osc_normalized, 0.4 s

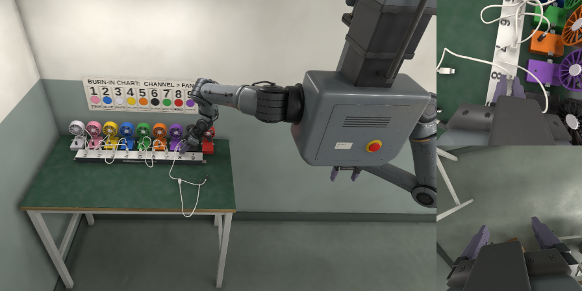R 219 -234 126, 0 0 -100, 0 -100 0, 94. L 484 537 71, 3 53 -85, 100 -5 1, 15. Base. Camera -772 500 1133, 77 -9 -63, -7 -100 7

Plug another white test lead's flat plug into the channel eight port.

[0.000, 0.000, 0.000, 0.000, 0.000, 0.000, -1.00, -0.002, -0.001, -0.050, -0.009, 0.005, 0.001, 1.00, 0.000, 0.000, 0.000]
